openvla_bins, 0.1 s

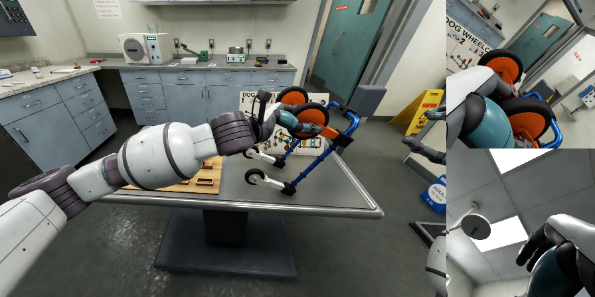R 497 -46 408, -78 -47 42, 16 -79 -59, 50, tips 22 23 153, 30 93 155, 6 93 155. L 245 -68 462, 97 21 8, -6 59 -81, 29, tips 22 -32 153, 34 -82 154, 9 -82 154. Base. Head 3 36. Camera 511, 0 -81 -59

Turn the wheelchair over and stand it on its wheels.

114 123 135 128 128 128 109 128 128 128 128 128 128 128 128 128 118 129 130 128 134 119 30 128 128 128 128 128 128 128 128 128 128 128 128 128 128
